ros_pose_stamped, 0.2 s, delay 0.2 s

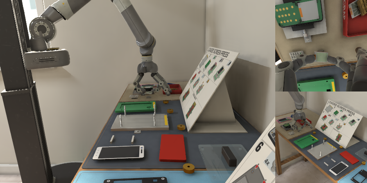R 554 -169 31, 0 0 -100, 81 -58 0, 34, tips 0 -30 158, 30 112 167, 0 27 160, -30 112 167. Camera 146 -1203 326, 31 92 -25, 94 -33 -6
pose: {position: {x: 0.5543, y: -0.1689, z: 0.0313}, orientation: {x: -0.890, y: -0.456, z: -0.003, w: 0.001}}
gripper: {position: 0.0338}
thumb: {thumb_x: 0.0000, thumb_y: -0.0299, thumb_z: 0.1579}
index: {index_x: 0.0303, index_y: 0.1117, index_z: 0.1669}
middle: {middle_x: 0.0000, middle_y: 0.0272, middle_z: 0.1596}
ring: {ring_x: -0.0303, ring_y: 0.1119, ring_z: 0.1665}

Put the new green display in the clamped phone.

pose: {position: {x: 0.5544, y: -0.1689, z: 0.0407}, orientation: {x: -0.890, y: -0.455, z: -0.002, w: 0.001}}
gripper: {position: 0.0189}
thumb: {thumb_x: 0.0000, thumb_y: -0.0279, thumb_z: 0.1570}
index: {index_x: 0.0303, index_y: 0.1110, index_z: 0.1674}
middle: {middle_x: 0.0000, middle_y: 0.0240, middle_z: 0.1586}
ring: {ring_x: -0.0303, ring_y: 0.1108, ring_z: 0.1674}
